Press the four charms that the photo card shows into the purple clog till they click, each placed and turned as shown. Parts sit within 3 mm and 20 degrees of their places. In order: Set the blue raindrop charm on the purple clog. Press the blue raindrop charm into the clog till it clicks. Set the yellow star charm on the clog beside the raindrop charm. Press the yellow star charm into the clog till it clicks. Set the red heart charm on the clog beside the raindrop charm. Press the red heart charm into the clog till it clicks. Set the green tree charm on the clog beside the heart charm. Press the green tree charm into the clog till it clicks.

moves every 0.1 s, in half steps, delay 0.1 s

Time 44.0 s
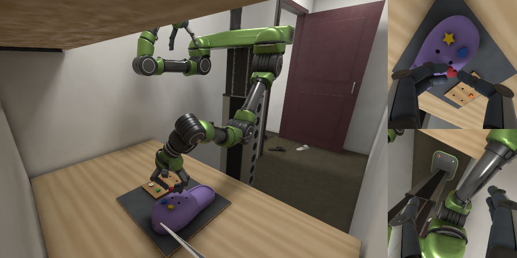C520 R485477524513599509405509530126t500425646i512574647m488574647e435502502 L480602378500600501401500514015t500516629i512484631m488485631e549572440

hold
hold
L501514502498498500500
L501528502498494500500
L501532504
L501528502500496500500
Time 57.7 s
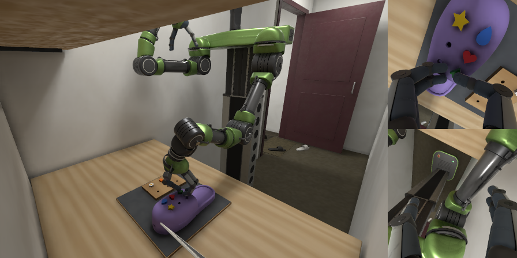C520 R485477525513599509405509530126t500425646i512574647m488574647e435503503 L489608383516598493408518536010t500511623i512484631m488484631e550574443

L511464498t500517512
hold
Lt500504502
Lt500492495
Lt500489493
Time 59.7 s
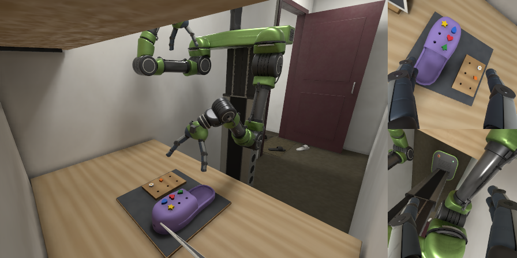C520 R485477524513599509405509530126t500425646i512574647m488574647e435502502 L492585402464584460411481540126t500575645i512425647m488426647e572593469

hold
hold
hold
hold
hold
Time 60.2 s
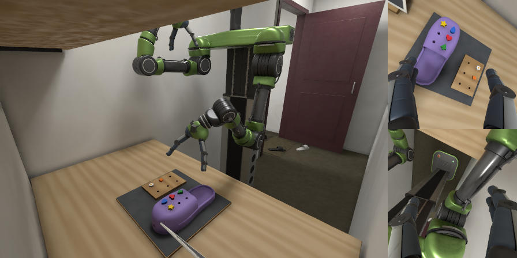C520 R485477524513599509405509530126t500425646i512574647m488574647e435502502 L492586402463584460411480540126t500575645i512425647m488426647e573594470

hold
hold
hold
hold
hold
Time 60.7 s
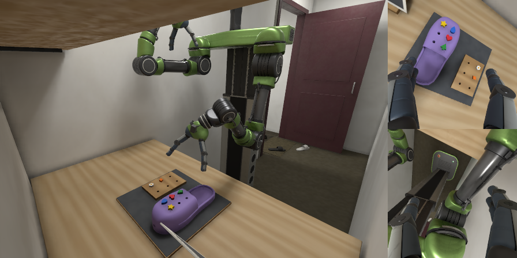C520 R485477524513599509405509530126t500425646i512574647m488574647e435502502 L492586402463584460411480540126t500575645i512425647m488426647e573594470

done
